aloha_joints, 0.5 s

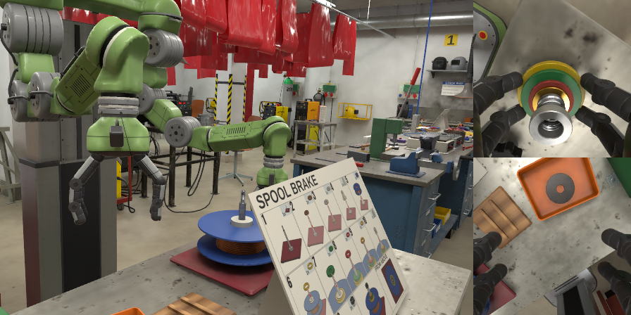R joints 10 2 84 27 125 138 -118, 566 -296 1050, 8 -5 -100, -58 -81 0, 96, tips 18 -56 146, 18 56 147, -18 56 147, -18 -56 146. L joints 16 -17 61 58 135 127 -31, 465 308 878, 0 0 -100, 87 50 0, 53, tips 19 34 146, 18 -36 146, -18 -34 146, -18 32 146. Torso joints 775. Base. Camera 1067 -647 1254, -60 78 -18, 78 62 5
[0.281, -0.303, 1.062, 1.019, 2.356, 2.216, -0.548, 0.42, 0.019, 0.034, 0.146, 0.018, -0.036, 0.146, -0.018, -0.034, 0.146, -0.018, 0.032, 0.146, 0.183, 0.036, 1.459, 0.476, 2.184, 2.411, -2.066, 0.76, 0.018, -0.056, 0.146, 0.018, 0.056, 0.147, -0.018, 0.056, 0.147, -0.018, -0.056, 0.146, 0.775, 0.000, 0.000, 0.000]

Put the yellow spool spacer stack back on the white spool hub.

[0.152, -0.299, 1.186, 1.016, 2.207, 2.432, -0.422, 0.30, 0.019, 0.015, 0.142, 0.018, -0.009, 0.139, -0.018, -0.009, 0.139, -0.018, 0.008, 0.139, 0.183, 0.036, 1.458, 0.477, 2.185, 2.411, -2.065, 0.76, 0.018, -0.056, 0.146, 0.018, 0.056, 0.147, -0.018, 0.056, 0.146, -0.018, -0.056, 0.146, 0.775, 0.000, 0.000, 0.000]
